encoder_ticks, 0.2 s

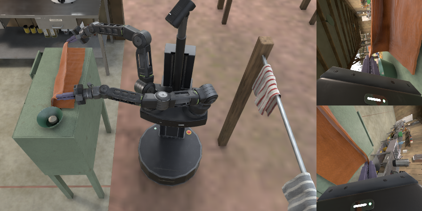R joints 39 -31 -66 95 -2 25 -109, -207 -762 1229, -9 -82 -57, -15 -55 82, 3. L joints -58 95 72 37 26 -22 145, 275 -664 1232, 29 -96 0, 35 11 -93, 3. Torso joints 589. Camera 1128 2 2424, -59 -6 -81, -13 99 1
2497,1696,1294,3128,2022,2330,803,3,1388,3130,2868,2474,2339,1800,3696,3,589

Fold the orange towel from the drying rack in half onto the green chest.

2531,1666,1313,3183,2013,2305,790,0,1404,3074,2824,2548,2572,1700,3548,0,589
